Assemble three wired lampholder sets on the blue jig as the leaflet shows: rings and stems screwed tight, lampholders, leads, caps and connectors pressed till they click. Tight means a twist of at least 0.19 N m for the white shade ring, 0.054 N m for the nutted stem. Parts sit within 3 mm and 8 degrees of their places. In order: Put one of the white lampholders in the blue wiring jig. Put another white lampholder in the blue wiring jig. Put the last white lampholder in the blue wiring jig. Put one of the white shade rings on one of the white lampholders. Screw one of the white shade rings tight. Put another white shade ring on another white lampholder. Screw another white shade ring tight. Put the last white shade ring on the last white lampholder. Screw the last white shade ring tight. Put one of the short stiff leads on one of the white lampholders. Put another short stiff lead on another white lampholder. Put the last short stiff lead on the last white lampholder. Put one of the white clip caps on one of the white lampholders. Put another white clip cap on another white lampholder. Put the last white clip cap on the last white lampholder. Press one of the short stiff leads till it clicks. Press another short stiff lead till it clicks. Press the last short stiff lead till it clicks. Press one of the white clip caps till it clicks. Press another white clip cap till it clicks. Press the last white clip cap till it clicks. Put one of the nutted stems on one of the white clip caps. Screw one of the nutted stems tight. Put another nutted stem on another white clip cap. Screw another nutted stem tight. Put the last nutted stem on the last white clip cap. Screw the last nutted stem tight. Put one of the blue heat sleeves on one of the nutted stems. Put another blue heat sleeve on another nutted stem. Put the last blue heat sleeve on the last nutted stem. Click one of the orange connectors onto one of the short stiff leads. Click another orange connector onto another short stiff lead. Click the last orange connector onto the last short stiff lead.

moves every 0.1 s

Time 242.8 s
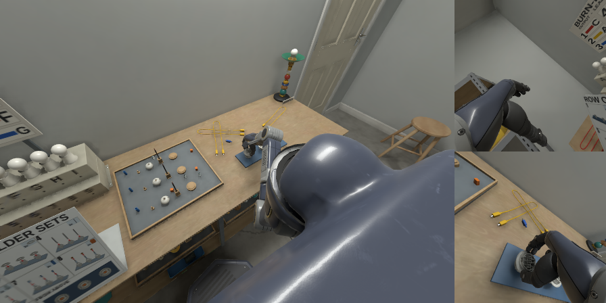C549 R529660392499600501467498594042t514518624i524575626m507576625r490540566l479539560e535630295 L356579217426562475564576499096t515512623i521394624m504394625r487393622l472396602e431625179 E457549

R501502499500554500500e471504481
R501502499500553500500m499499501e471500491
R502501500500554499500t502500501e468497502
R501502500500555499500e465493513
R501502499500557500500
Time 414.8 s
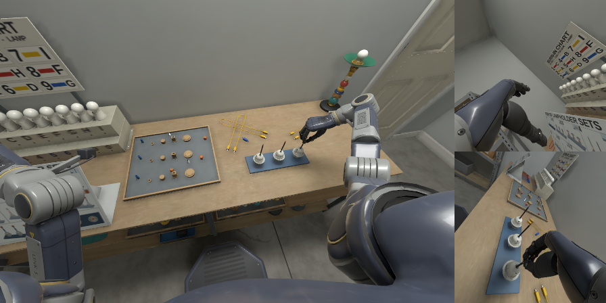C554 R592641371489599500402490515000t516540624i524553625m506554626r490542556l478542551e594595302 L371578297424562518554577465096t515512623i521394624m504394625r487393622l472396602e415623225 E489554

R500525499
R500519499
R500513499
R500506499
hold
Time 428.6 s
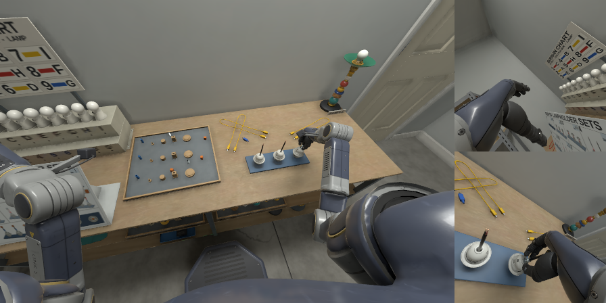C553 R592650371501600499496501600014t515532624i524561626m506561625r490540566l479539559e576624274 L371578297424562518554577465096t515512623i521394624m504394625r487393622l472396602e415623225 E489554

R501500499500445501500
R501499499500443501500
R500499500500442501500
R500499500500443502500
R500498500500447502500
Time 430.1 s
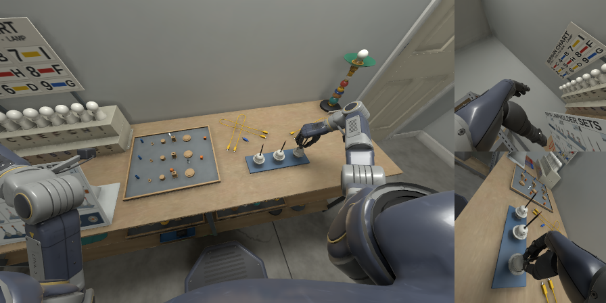C554 R592650371500600501402500520004t515536625i524554625m506556625r490540566l478539560e593599299 L371578297424562518554577465096t515512623i521394624m504394625r487393622l472396602e415623225 E489554

R499499499500514500500i500496500m500495500
R499500498500530500500t500502500i500499500m500500499
R500500498500545500500t500507498i499498499m500499499r500500499l500500499
R500499498500553500500t501512497i499497498m500497498r500500497l500500497
R499499498500556500500t501512496i499496498m500494498l501500497
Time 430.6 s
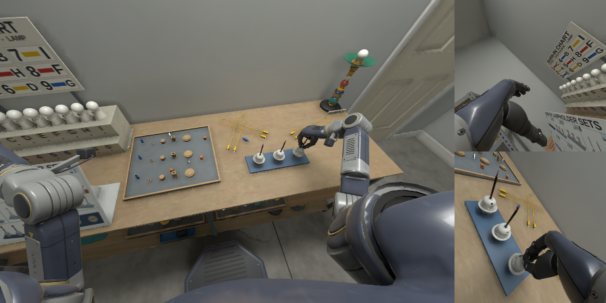C554 R592650371500600500440500580000t514538624i524552625m507556625r490540564l478540558e589614283 L371578297424562518554577465096t515512623i521394624m504394625r487393622l472396602e415623225 E489554

R498499499500557500500t502510497m499494497r500500497
R498499499500557500500i498495498m499493497r500500497l501501498
R498499500500556500500l501500498
R499498500500555499500m500493497r500500497l500500498e470510501
R499499500500554499500r500500497l500500498e471505511
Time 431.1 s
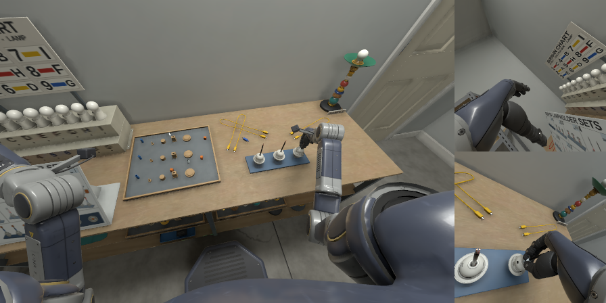C554 R592650371500600500540500592000t515539624i523552625m506555625r490540560l479540555e573625274 L371578297424562518554577465096t515512623i521394624m504394625r487393622l472396602e415623225 E489554

R499499500500554499500
R499499500499555500500r500501497l500501498
R500499500499557500500
R500499500499557499500
R500499500499556499500r500501499l500501498
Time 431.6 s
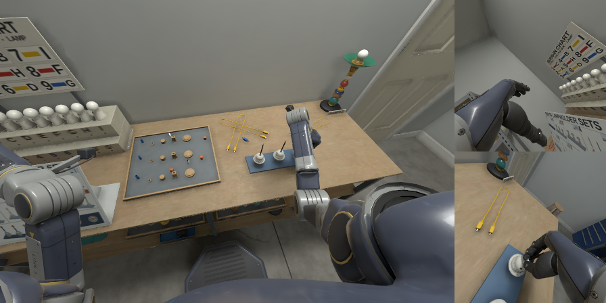C554 R592650371500600500599500511000t515539624i523552625m506555625r490541557l478541552e565621290 L371578297424562518554577465096t515512623i521394624m504394625r487393622l472396602e415623225 E489554

R499498499500540499500
R499498499500517500500
Ri499497499r499501499
R500499499500500500500t501506498i500498499m499494497
R500499499r499502500
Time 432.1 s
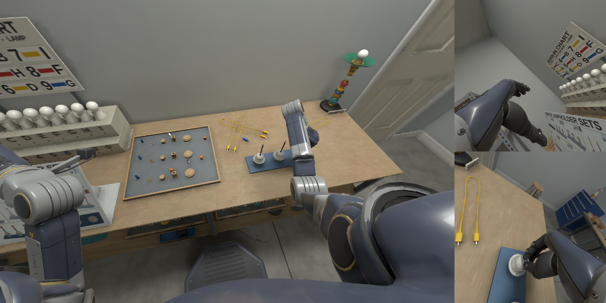C554 R591650371500600499599500485000t515538624i524552625m506555625r490542556l478542551e563616298 L371578297424562518554577465096t515512623i521394624m504394625r487393622l472396602e415623225 E489554

Rt501505498m500495497r500501500
R500499499500498500500t500503499i499499500m500498499
R500499499500495500500t500499500i499500500m501501500r500499500
R500499499500479500500t500498500i500502500m500502500
R500499498500458501500t500497500i500503500m500503500e510520465
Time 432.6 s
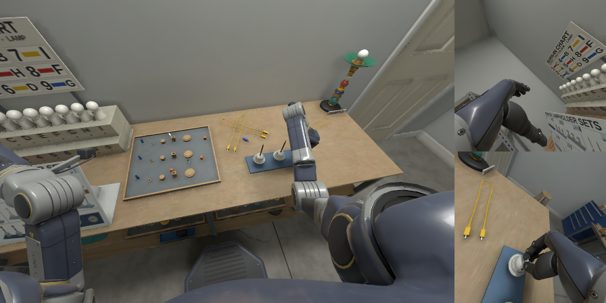C554 R592650371500600499600500508003t515537624i524554625m506556625r490542556l478542551e564618295 L371578297424562518554576465096t515512623i521394624m504394625r487393622l472396602e415623225 E489554

R500499498500445501500t500496500i500504500m500504500
R500499498501441500500t500497500i500504500m500504500
R500500498501442500500t500499500
R500499499501445500500i500503500r500500502l500499501e512506475
R501499500501447500500t500499500i500503500r500500504l501498505e527498483
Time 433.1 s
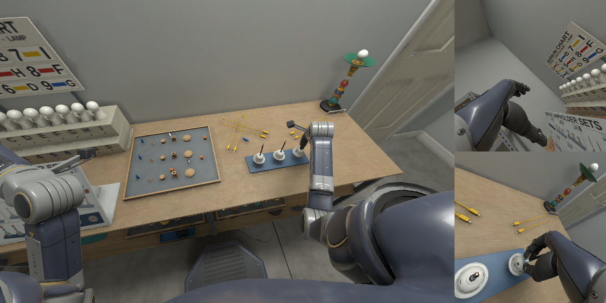C553 R591650371501600499541500591011t515534624i524559625m506561625r490542557l478541551e569626276 L371578297424562518554576465096t515512623i521394624m504394625r487393622l472396602e415623225 E489554

R502500499501447500500t500499500r500499503l500499504
R502500498500446501500r500499506l501498504e531487501
R501499499500445501500l500499504
R502499499500444501500r500499505l501499504
R501500499500442501500r500500502
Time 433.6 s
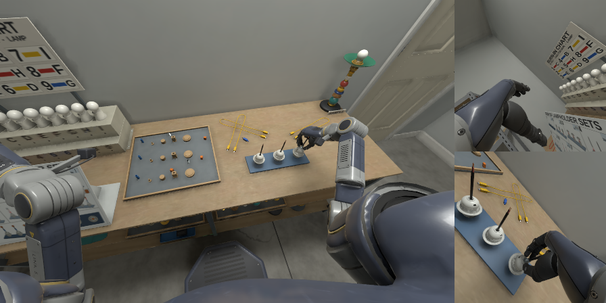C553 R592650371502600500443501582013t515533624i524561625m506561625r490540565l479539558e586618279 L371578297424562518554577465096t515512623i521394624m504394625r487393622l472396602e415623225 E489554

R501499500500442501500r500500502
R501498500500446501500l500500501
R500497500500451501500
R499497499500468501500
R499497499500487501500
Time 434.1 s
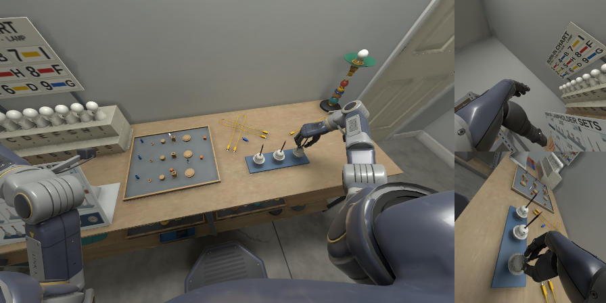C554 R592650371500600500401500515013t515533624i524561625m506561625r490541566l478539560e594598299 L371578297424562518554577465096t515512623i521394624m504394625r487393622l472396602e415623225 E489554

hold
hold
Rt500501500i500499500m500498500
R500500499500502500500t500504500i500496500m500496500
R500500499500503500500m500496500
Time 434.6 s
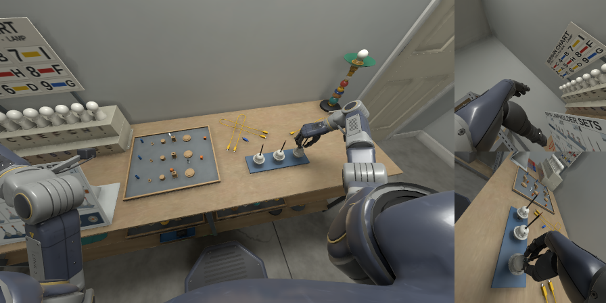C554 R592650371500600500401499516008t515535624i524558625m506558625r490541566l478539560e594597300 L371578297424562518554576465096t515512623i521394624m504394625r487393622l472396602e415623225 E489554

R500499499500504500500t500504500i500496500m500496500
R499499499500508500500t500503500i500496500m500496500
R499499499500514500500t500504500i500496500m500496500
R500500498500530499500t500499500i500495500m500495500
R499500498500546499500t501502499i500499499m500500499e492538458
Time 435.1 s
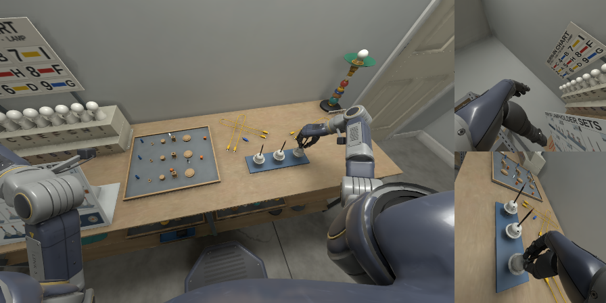C554 R592650371500600500413500550002t515536625i524554626m506553626r490541566l478539560e593605292 L371578297424562518554576465096t515512623i521394624m504394625r487393622l472396602e415623225 E489554

R499500498500554500500t501507498i499498499m500499499r500500498l500501499
R499500498500556500500t502512496i499497498m500497497r500500497l501500497
R499499499501556500500m500495498l501501497
R499499500501555500500i499495498m499494497r500500497
R498499500500554500500r500500497l501501498
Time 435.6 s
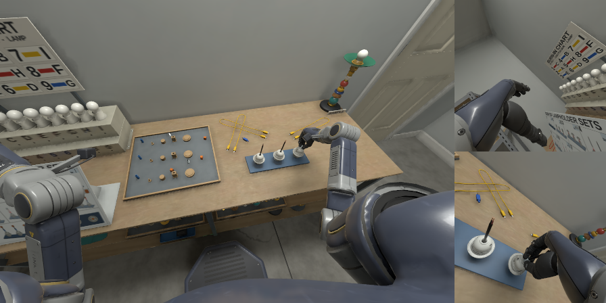C553 R592650371500600500499500600000t515539624i524554625m506553625r490541562l479540556e580622274 L371578297424562518554576465096t515512623i521394624m504394625r487393622l472396602e415623225 E489554

R498499501500554499500l500500498e469512501
R499499501500554499500r500500497l500500498e468507511
R499499500500554499500
R500499500499555499500t502509497m500498499r500501497l500501498
R501499500499556499500
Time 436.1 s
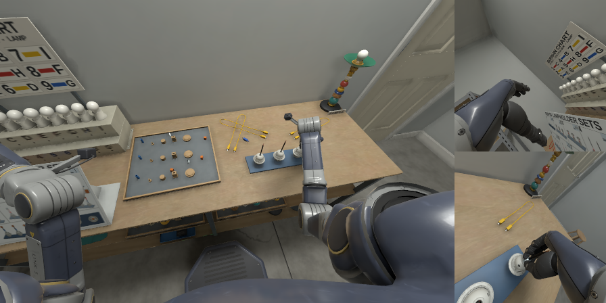C554 R592650371499600500585501553000t514540623i524553625m505551624r490541558l479540553e568625280 L371578297424562518554576465096t515512623i521394624m504394625r487393622l472396602e415623225 E489554

R501499501499557499500
R501499500499557499500r500501498l500501498
R500499500500543499500
R500499499499520499500
hold
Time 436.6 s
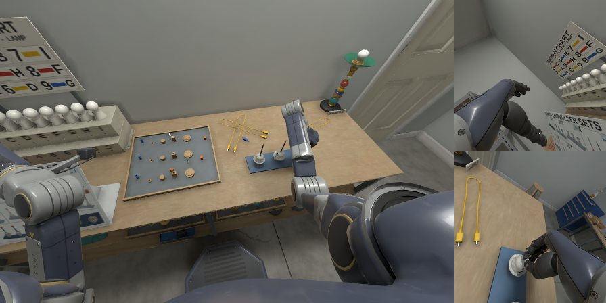C554 R592650371501600500599499485000t514540623i524553625m505551624r490542556l478542551e564616298 L371578297424562518554576465096t515512623i521394624m504394625r487393622l472396602e415623225 E489554

hold
Rr499501499
R500499499500497500500t502507498i499497499m500499500r499501500l500500501
R500499499500492500500t502501500i499502500m501504501r500499504l500500503
R501499499500473501500t501495501i500506500m501508501r500498508l501498506
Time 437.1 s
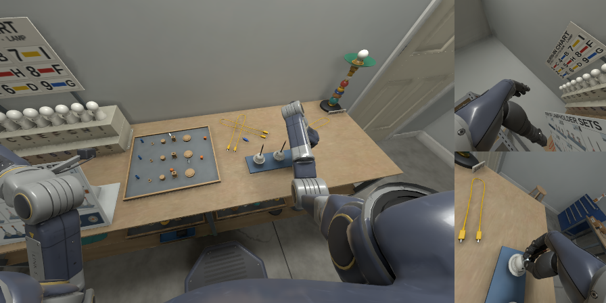C554 R592650371500600499600500496000t514540624i524555625m506553624r490542558l478541553e564616297 L371578297424562518554576465096t515512623i521394624m504394625r487393622l472396602e415623225 E489554

R501499498500452501500t501493501i500506500m501509501r500499505l501498507e512522461
R501499498501442500500t500493501i500506501m501509502r500500503
R500500498500441500500i500503501m500504501r500500502l500499503
R499500499500444500500t500499500m500501500
R500499500501446500500i500499500m500499500r500500502e515503477
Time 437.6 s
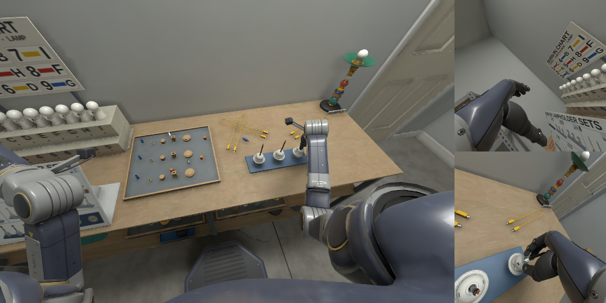C553 R591650371501600499554501584014t515533624i524562626m506562625r490541564l478539560e569626278 L371578297424562518554576465096t515512623i521394624m504394625r487393622l472396602e415623226 E489554

R500499500501446501500r500500502e529495484
R501499499501446501500
R502500498500446501500
R501500499500445501500e534480514
R501499499500443501500
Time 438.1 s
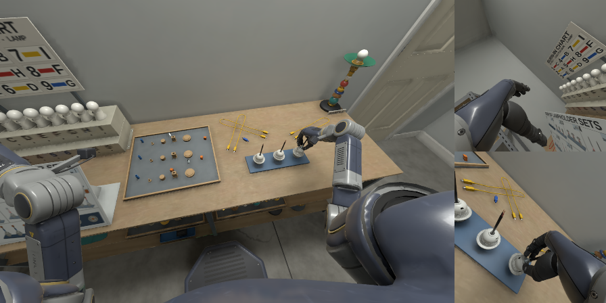C554 R592650371502600499456501590013t515533624i524561626m507561625r490541566l478539560e584620277 L371578297424562518554577465096t515512623i521394624m504394625r487393622l472396602e415623225 E489554

R501499499500442501500
R501498500500443502500
R500498500500447502500
R499497500500455501500
R499497499501474500500
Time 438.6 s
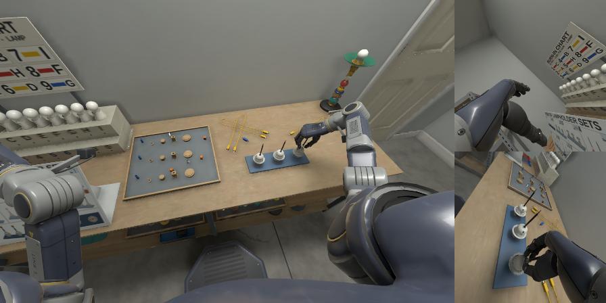C554 R592650371500600500402500518013t515533624i524561626m507561625r490541566l478539560e594599297 L371578297424562518554577465096t515512623i521394624m504394625r487393622l472396602e415623225 E489554

R499498499501491500500
R500499498
hold
hold
Rt500501500i500498500m500499500
R499500499500501500500t500505500i500494500m500495500
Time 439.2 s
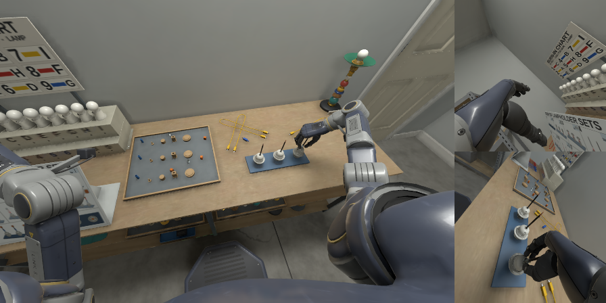C554 R592650371500600501401500515012t515533624i524560626m507561625r490541566l478539560e594597299 L371578297424562518554576465096t515512623i521394624m504394625r487393622l472396602e415623225 E489554

Ri500494500m500495500
R500499499500502500500t500505500i500493500m500494500
R500499499500504500500t500499500i499494500m500494500
R500499498500508500500t500503499i499498499m500498499
R500500498500515500500t501508497i499497498m499496497r500500498l501501498
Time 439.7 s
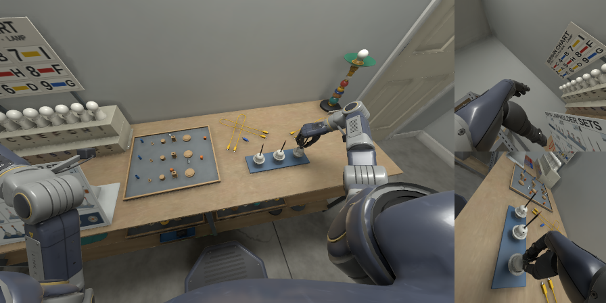C554 R592650371500600501402500522004t515535625i524552626m507556627r490541566l478539560e595599297 L371578297424562518554576465096t515512623i521394624m504394625r487393622l472396602e415623225 E489554

R500500498500530500500t501513496i499496497m499495496r500500497
R500500498500545500500t501509497i499497498m499496497l501501497e492536460
R499499498500554500500i499498499m500495497r500500497
R499499499500556500500t501508497r500500497l500500498
R499499499500556500500t501509497i499496499m500493497l500500498
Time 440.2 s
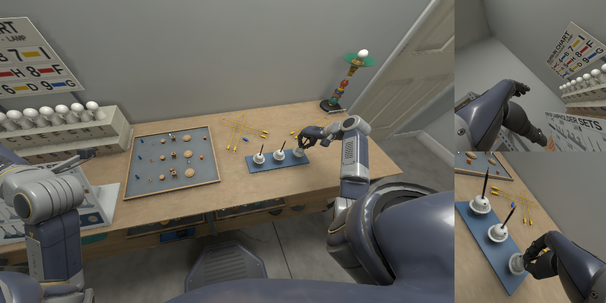C554 R592650371500600500449500586001t515539624i523552625m507558626r490541562l479540556e588617279 L371578297424562518554577465096t515512623i521394624m504394625r487393622l472396602e415623225 E489554

R499499499500555500500t502510497r500500497l500500498
R499499499500554500500m499492497l500501498
R499499500500554500500r500501497l500501498e469511501
R499499500499554499500m499491496r500501497l500501498e469507512
R499500500499554499500
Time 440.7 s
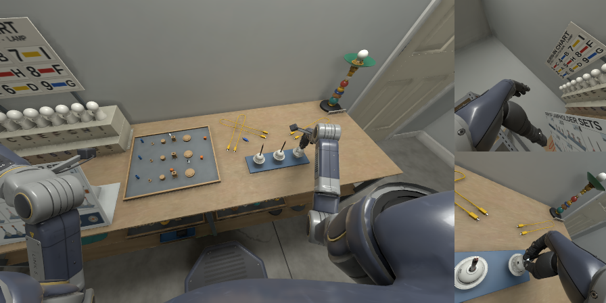C554 R592650371500600500547500588000t515540624i523552625m506558626r490541558l478541553e571626275 L371578297424562518554577465096t515512623i521394624m504394625r487393622l472396602e415623225 E489554

R500500500499555499500t501509497r500501498l500501498
R500500499499557500500
R500500499500558500500
R500500500500557500500
R500499500499542500500
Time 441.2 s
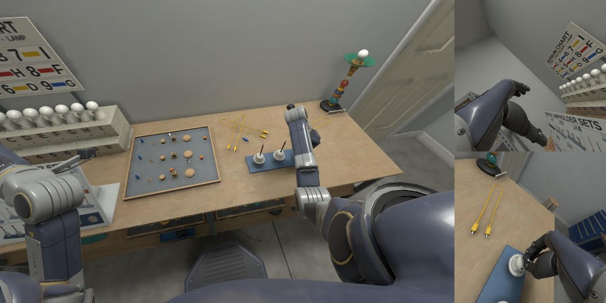C554 R592650371500600500600500502000t515539624i523551625m506557626r490542556l478542551e565618294 L371578297424562518554577465096t515512623i521394624m504394625r487393622l472396602e415623225 E489554

R499499499499519500500
R499499498500504500500
R500499498t500506498i499498499m500494497r499501500
Rt500507498i499497499m500493497
R500499499t500508497
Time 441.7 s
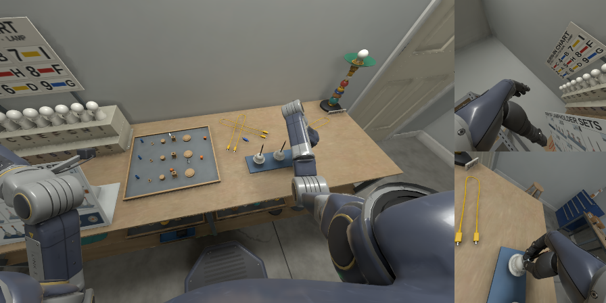C554 R592650371500600499599500485000t515539624i523552625m506558626r490543556l478542551e564615298 L371578297424562518554577465096t515512623i521394624m504394625r487393622l472396602e415623225 E489554

R500499499500498500500t500504499i500498500m500497499
R500499499500496500500t501500500i500500499m499500500r501499500
R500499499500481500500t500498500i500501500m500502500e507509484
R501500499500459500500t500497500i500503500m500503500
R501500498500446501500t500496500i500504500m500505500
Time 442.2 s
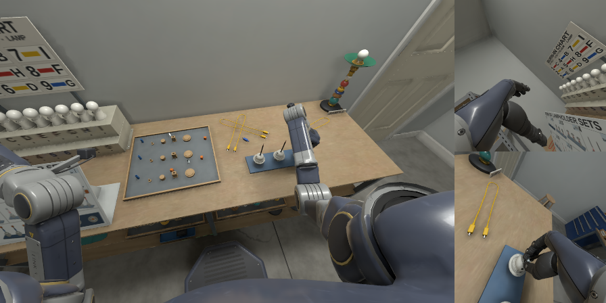C554 R592650371500600499599500517004t515537624i524553625m506559626r490542556l478542551e567620291 L371578297424562518554576465096t515512623i521394624m504394625r487393622l472396602e415623225 E489554

R500499498501442501500i500504500m500503500
R500499498501442500500
R500499499501444500500i500504500r500500502l500499501e511506473
R500499500501446500500m500499499r500499504l500498504e524499482
R501499500501446500500t500499500i500503500r500497504l501497504
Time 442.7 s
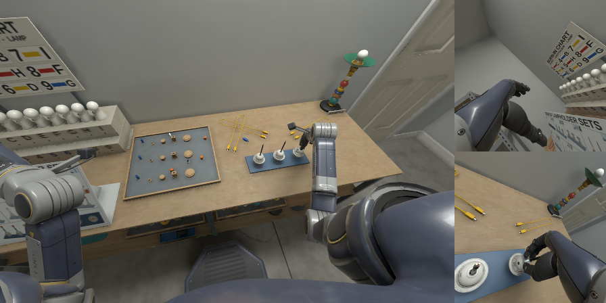C553 R591650371501600499534501594011t515534624i524559625m506562626r491542558l478541552e573625274 L371578297424562518554576465096t515512623i521394624m504394625r487393622l472396602e415623225 E489554

R502499499501446501500r500499506l501499505
R502499499501445501500e532482510
R502499499500444501500l500500503
R502498500500443501500r499500502e537466529
R501498500500442501500r499500502l500500502
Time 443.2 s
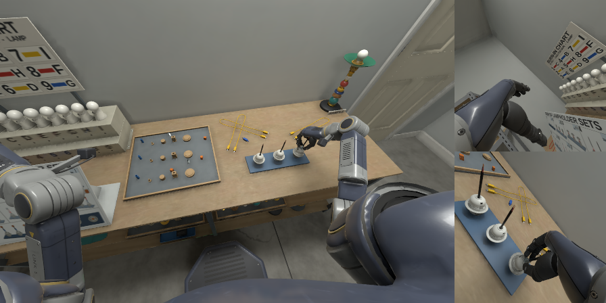C554 R592651371501600500436501577012t515533624i524560625m506561625r490540564l478539558e590614282 L371578297424562518554577465096t515512623i521394624m504394625r487393622l472396602e415623225 E489554

R501498500500445501500
R500497500500450502500
R499497499501466501500r500500501
R499497499501486501500
R500498498500497500500
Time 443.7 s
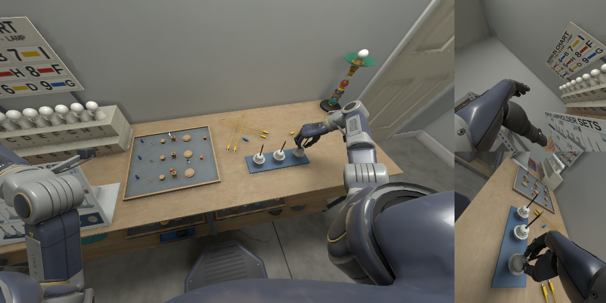C554 R592650371500600501401500515012t515534624i524560625m506561625r490540566l478540559e595597299 L371578297424562518554577465096t515512623i521394624m504394625r487393622l472396602e415623225 E489554

hold
R500499499
hold
Rt500503500i500496500m500495500
hold
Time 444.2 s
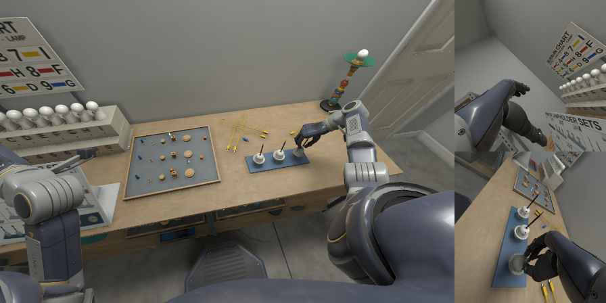C554 R592650371500600500401500515011t515534624i524560625m506560625r490540566l478540559e595597299 L371578297424562518554576465096t515512623i521394624m504394625r487393622l472396602e415623225 E489554

R500499499500502500500t500503500i500496500m500495500
R500500499500503500500t500503500i500495500m500495500
R499500499500505500500t500503500m500495500
R500500499500509500500t501500500i500499500m500499499
R500500498500517500500t501505498i499499499m500498498r500500499
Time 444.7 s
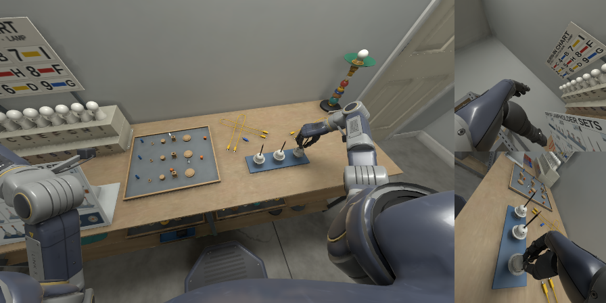C554 R592650371500600500403500523004t515536625i524555626m506555626r490540566l478540559e595599297 L371578297424562518554577465096t515512623i521394624m504394625r487393622l472396602e415623225 E489554

R500501498500533500500t501509497i499497498m500496497r500500497l501500498
R500500499500548500500t500507498e491538457
R499499499500554500500t501504499i499497499m500499500r500500497l501500497
R498499499500556500500t502504499m500499500r500500497
R498499499501556500500t502506498i499496498l500500498
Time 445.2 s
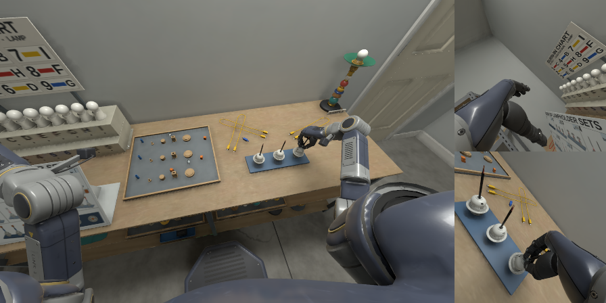C553 R592650371500600499453501588001t514538624i523555625m506553624r490540562l479540556e588617278 L371578297424562518554577465096t515512623i521394624m504394625r487393622l472396602e414623226 E489554

R498499500501555499500t503508497m500497498r500500497l500500498
R498499500500554500500i499496498l500501498
R498499501500554500500t503508498i499495499r500501497l501501498e468511504
R498499501500554499500t503508498m500497499r500501497l500501498e470506514
R499499500499554499500l500501498
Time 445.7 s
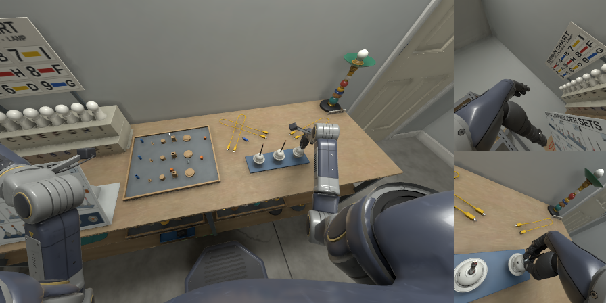C553 R592650371500600500551500586000t514538623i524554625m506552624r490541558l479541553e571626275 L371578297424562518554577465096t515512623i521394624m504394625r487393622l472396602e415623226 E489554

R499500500499555500500
R500500501499557499500t503509498i498494498m499495498r500501499l500501498
R500500501499557499500
R500499500499556499500
R499499500499538499500t504510497i499495498m500497499r500501499
